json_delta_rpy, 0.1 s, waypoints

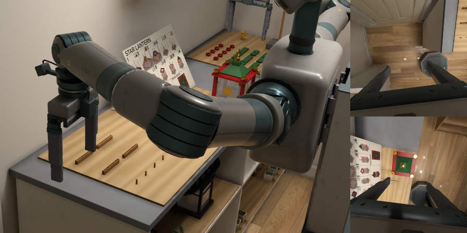R 352 -652 371, 0 0 -100, -100 8 0, 128. L 426 476 392, 0 0 -100, 0 -100 0, 128. Base. Camera -131 1378 1068, 31 -83 -47, -92 -38 8

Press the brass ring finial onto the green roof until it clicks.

{"done": true}
